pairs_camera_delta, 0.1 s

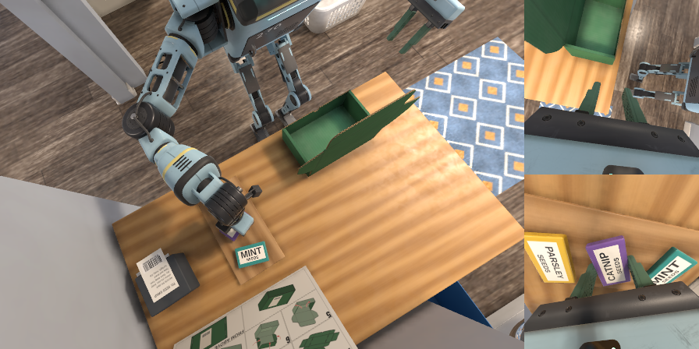R -81 145 703, -2 39 92, 82 53 -21, 55. L 355 -344 614, -36 47 80, -51 -82 26, 40. Base. Camera 1581, -8 -26 -96

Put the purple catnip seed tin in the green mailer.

R: position x=+1 y=-29 z=-51 rotation rx=-0.2 ry=-0.8 rz=-2.9 grip=-11 | L: position x=+0 y=+0 z=+0
